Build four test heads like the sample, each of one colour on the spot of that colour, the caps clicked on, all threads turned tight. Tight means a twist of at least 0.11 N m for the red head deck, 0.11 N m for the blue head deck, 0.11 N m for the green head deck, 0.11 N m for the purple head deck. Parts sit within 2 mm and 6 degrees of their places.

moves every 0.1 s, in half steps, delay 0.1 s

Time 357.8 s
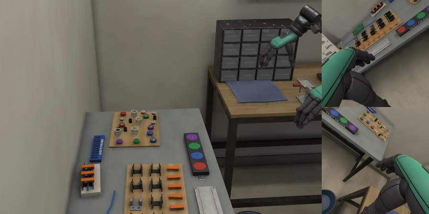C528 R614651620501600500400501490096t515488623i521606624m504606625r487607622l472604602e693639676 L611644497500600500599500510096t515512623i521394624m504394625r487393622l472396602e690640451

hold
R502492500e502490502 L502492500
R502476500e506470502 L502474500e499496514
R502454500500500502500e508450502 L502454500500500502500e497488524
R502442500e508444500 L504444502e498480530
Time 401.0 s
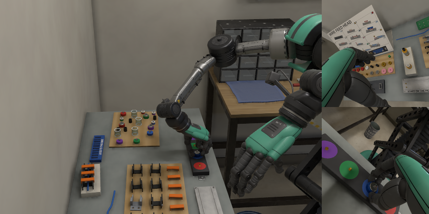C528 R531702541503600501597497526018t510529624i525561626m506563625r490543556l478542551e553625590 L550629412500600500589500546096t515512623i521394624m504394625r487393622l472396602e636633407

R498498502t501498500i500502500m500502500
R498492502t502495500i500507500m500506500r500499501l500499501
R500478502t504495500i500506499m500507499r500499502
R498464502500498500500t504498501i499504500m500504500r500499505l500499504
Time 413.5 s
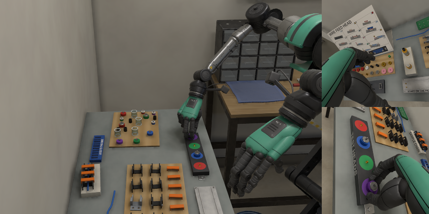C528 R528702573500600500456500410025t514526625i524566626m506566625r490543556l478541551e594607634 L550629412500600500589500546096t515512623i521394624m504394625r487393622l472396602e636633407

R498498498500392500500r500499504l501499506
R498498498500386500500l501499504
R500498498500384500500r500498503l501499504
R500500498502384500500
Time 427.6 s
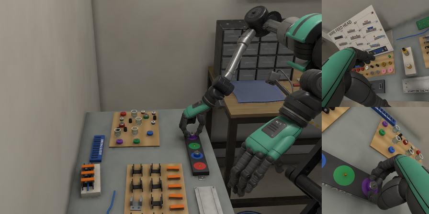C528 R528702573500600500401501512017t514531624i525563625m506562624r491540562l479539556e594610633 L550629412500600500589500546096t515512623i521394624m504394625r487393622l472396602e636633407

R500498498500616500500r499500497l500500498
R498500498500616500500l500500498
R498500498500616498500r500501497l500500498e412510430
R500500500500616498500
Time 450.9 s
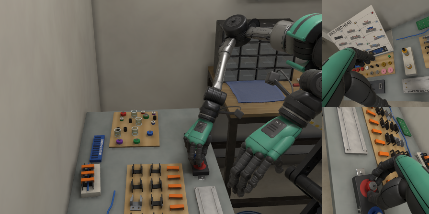C528 R532700526500600500442500418017t514531624i524563625m506562625r489542556l478542551e571615618 L549629412500600500589500546096t515512623i521394624m504394625r487393622l472396602e636633407

hold
hold
hold
hold
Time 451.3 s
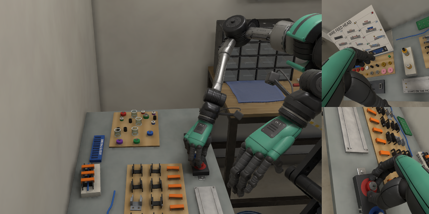C528 R532701526500600500442500418017t514530624i524563625m506562625r489542556l478542551e570615618 L549629412500600500589500546096t515512623i521394624m504394625r487393622l472396602e636633407

hold
hold
R502498498
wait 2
R502498498500522500500
R502498498500548498500
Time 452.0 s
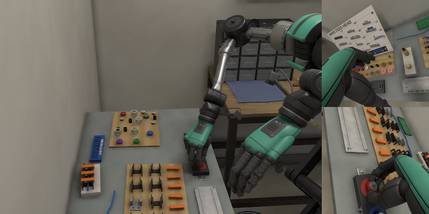C528 R532701526500600500442500419017t514530624i524563625m506562625r489542556l478542551e570615618 L549629413500600500589500546096t515512623i521394624m504394625r487393622l472396602e636633407

R502498500500582498500
R502498498500604500500
R502498498500618502500
R500498498500620502500
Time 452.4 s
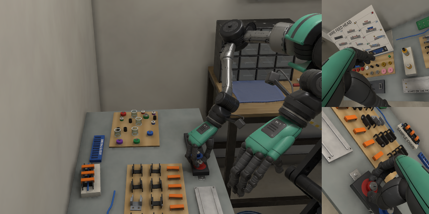C528 R532701526501600500407501464017t513531624i524563625m506563625r489542556l478542551e567619615 L549629412500600500589500546096t515512623i521394624m504394625r487393622l472396602e636633407

R500498500500622500500
R500498500500622500500e451538402
R500498498502622500500
R502498498502620498500e467528406
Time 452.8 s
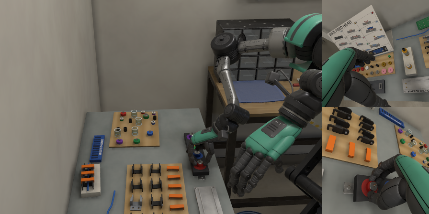C528 R532701526500600499410500544017t513530624i524563625m506563625r489542556l478542551e558627599 L549629412500600500589500546096t515512623i521394624m504394625r487393622l472396602e636633407

R502498498502620498500e469504411
R502498500502620498500e470476415
R502498500502620498500e472460425
R502498498500620498500t505515496r500501500e479454439
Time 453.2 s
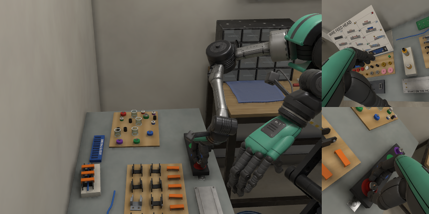C528 R532701526500600500471500596017t513531624i524563625m506563625r489542556l478542551e552628582 L549629413500600500589500546096t515512623i521394624m504394625r487393622l472396602e636633407

R500498498500620500500e486464457
R500498500500620500500
R500498500500620498500
R500498500498618498500
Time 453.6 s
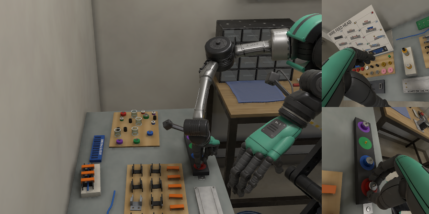C528 R532701526499600500551500586017t515530624i524563625m506562625r490543556l478542551e549622573 L549629412500600500589500546096t515512623i521394624m504394625r487393622l472396602e636634407

R500498500498618498500e508510534
R500498500498618500500
R500498500498618500500t502516495i498489497
R500500502498618500500
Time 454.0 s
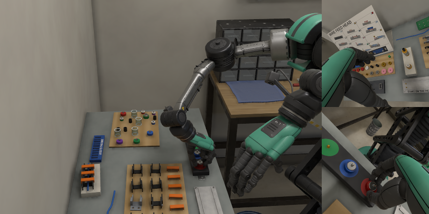C528 R532701525500600500598500521017t515530624i524563625m506562625r490543556l478542551e550625579 L549629412500600500589500546096t515512623i521394624m504394625r487393622l472396602e636633407

R500498502498618498500
R500498502498620498500
R500498502500620500500
R500498502500618500500
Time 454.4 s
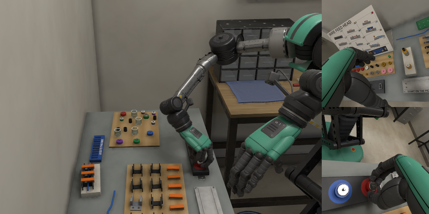C528 R531701526500600500582500442017t514530624i524563626m506562625r490543556l478542551e556625595 L549629412500600500589500546096t515512623i521394624m504394625r487393622l472396602e636633407

R502500502498618500500
R502500502498614500500
R502498500498596502500
R502498500498570502500
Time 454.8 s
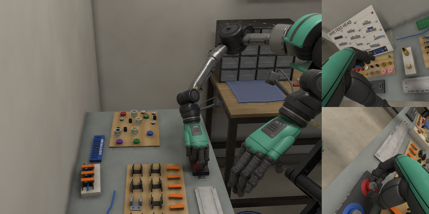C528 R532702526501600500515500401017t514530624i523563626m506562625r490543556l478542551e565621612 L549629412500600500589500546096t515512623i521394624m504394625r487393622l472396602e636633407

R502498500498538500500
R500498500500516500500
hold
hold
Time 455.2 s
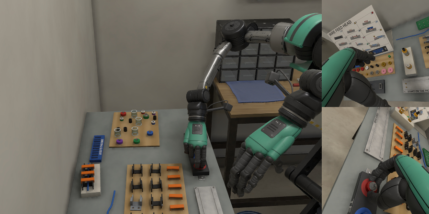C528 R532702526500600500491500400017t514530624i523563626m506562625r490543556l478542551e569619616 L549629412500600500589500546096t515512623i521394624m504394625r487393622l472396602e636633407

hold
R502498500500498500500t502508498i499495498m500497499
R502498500500496500500t500499500i500499500m500499500
R500498500500494500500i500501500m500501500
R500500500500490500500t500499500i500502500m500502500
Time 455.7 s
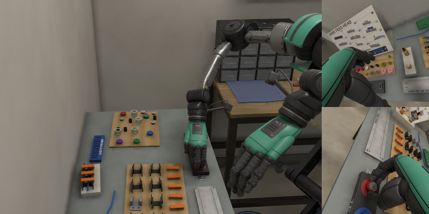C528 R532701526500600500492500400020t513528624i524564626m506563625r490543556l478542551e569619616 L549629412500600500589500546096t515512623i521394624m504394625r487393622l472396602e636633407

R500500500500476500500t500499500i500502500m500502500
R500500500502458500500t500498500i500503500m500503500
R500500500502426500500t500496500i500503500m500504500
R500500500500400500500t501498500i500503500r500499502l500499501
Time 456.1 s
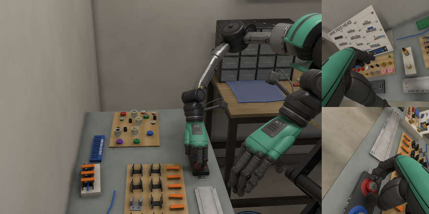C528 R532701526500600501513501401025t513527624i524567626m506566625r490543556l478542551e568620614 L550629413500600500589500546096t515512623i521394624m504394625r487393622l472396602e636633407

R500500498500384500500t501499500r500498503l500499504
R500500498500380500500t501500500m500501500r501497504l500499503e448518413
R502500498502380500500t501500500r500499506l501499505
R500498498502380500500l501500503
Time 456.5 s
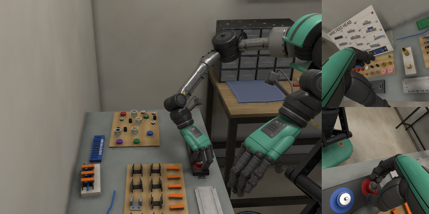C528 R532702526500600499580500440029t514525624i524569626m506568625r490540560l478540554e559625601 L549629412500600500589500546096t515512623i521394624m504394625r487393622l472396602e636633407

R502498498502380500500r500500504l500501503
R500498500502380502500l500500502
R500500502502380502500r500500502
R500500502504380502500
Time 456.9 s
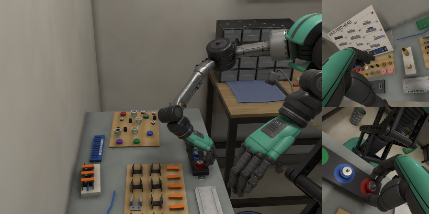C528 R532701525500600499598500517029t515525624i524569626m506569625r490540565l478540558e552626584 L549629412500600500589500546096t515512623i521394624m504394625r487393622l472396602e636633407

R502500500504380502500l501499501e487484451
R500500500502380504500
R500500500502382502500e491462476
R500498500502382502500
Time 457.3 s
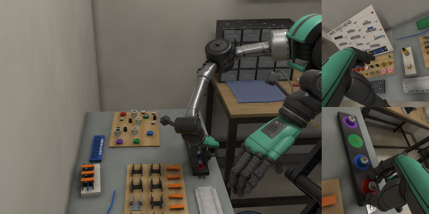C528 R532702525500600499554501584029t515525624i524569626m506569625r490540566l479539559e549624574 L549629412500600500589500546096t515512623i521394624m504394625r487393622l472396602e636634407

R500498502502382502500
R502500502502380502500e499470520
R500500502500382500500
R500498502500382500500
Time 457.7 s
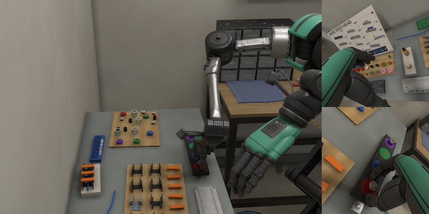C528 R532701526500600500475500597029t515525624i524569626m506569625r490540566l479539559e548617574 L549629412500600500589500546096t515512623i521394624m504394625r487393622l472396602e636633407

R500500502500382500500
R500498500502382502500
R500498500502382502500
R502498500500382500500e539494602
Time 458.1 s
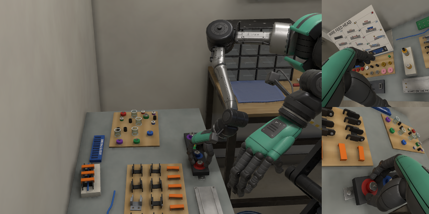C528 R532701526500600500412500547029t515525624i524569626m506569625r490540566l479539559e550611585 L549629412500600500589500546096t515512623i521394624m504394625r487393622l472396602e636633407

R502500502498382500500e560520623
R500500504498382500500e574530622
R496498504500386502500e573522602
R494498504500392502500
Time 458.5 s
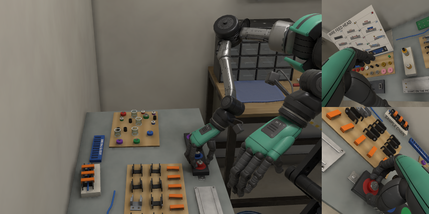C528 R533701526501600501405501468029t515525624i524569626m506569625r490540566l479539559e560612607 L549629413500600500589500546096t515512623i521394624m504394625r487393622l472396602e636633407

R494502502498408500500
R494502500498428500500e521500523
R494500500498456500500
hold
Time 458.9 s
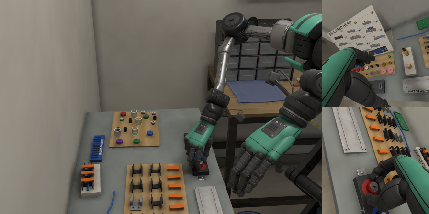C528 R532702526500600501439501420029t515525624i524569626m506569625r490540566l479539559e568613616 L549629412500600500589500546096t515512623i521394624m504394625r487393622l472396602e636633407

R498498502498496500500
hold
R500500500
hold
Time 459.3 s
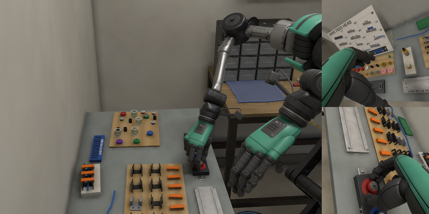C528 R532702526500600500443500418029t515525624i524569626m506569625r490540566l479539559e569613617 L549629412500600500589500546096t515512623i521394624m504394625r487393622l472396602e636633407

hold
hold
R500500500
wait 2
R500500500500502500500t500502500i500497500m500498500
R500500500500504500500t500505500i500494500m500495500
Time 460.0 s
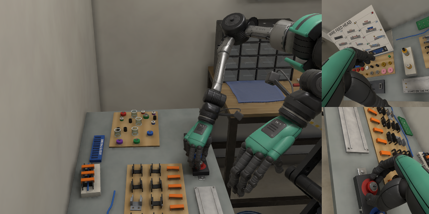C528 R532702526500600500443500418029t515525624i524569626m506569625r490540566l479539559e569613617 L549629412500600500589500546096t515512623i521394624m504394625r487393622l472396602e636633407

R500500500500506500500t500505500i500494500m500495500
R500500500500510500500t500505500i500494500m500495500
R500500500500524500500t500499500m500495500
R502500500500542500500t500499500i500499500m500497500
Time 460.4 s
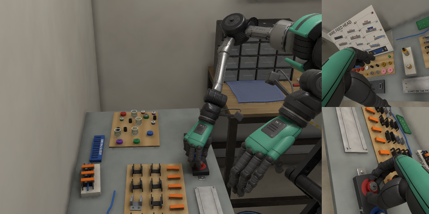C528 R532702526500600500439500421020t515528625i524563626m506563625r490540566l479539559e569613617 L549629412500600500589500546096t515512623i521394624m504394625r487393622l472396602e636633407

R502500500500572500500t501508498i499495498m500498498r500500499
R502500502500600500500t502515496i499492497m500495497r500500497l500500498
R500500500500616500500t502519495i498490497m500491496
R500500500500620500500t502517495i498490497r500500497l501500497
